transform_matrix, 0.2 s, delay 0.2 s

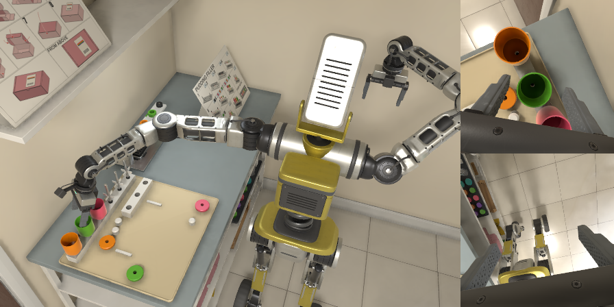R 365 -171 415, 0 0 -100, 0 -100 0, 110. L -326 713 155, -30 22 -93, 60 80 0, 74. Base. Camera -914 -35 1250, 68 23 -70, 34 -94 2
right matrix: 1.000 0.000 0.000 0.365 0.000 -1.000 0.001 -0.171 0.000 -0.001 -1.000 0.415; gripper: 0.110
left matrix: -0.743 0.599 -0.298 -0.326 0.557 0.801 0.222 0.713 0.371 -0.001 -0.928 0.155; gripper: 0.074
base: 0.000 0.000 0.000

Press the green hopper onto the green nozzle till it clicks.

right matrix: 1.000 0.000 0.000 0.366 0.000 -1.000 0.000 -0.171 0.000 0.000 -1.000 0.415
left matrix: -0.742 0.601 -0.298 -0.328 0.558 0.800 0.222 0.715 0.372 -0.001 -0.928 0.119
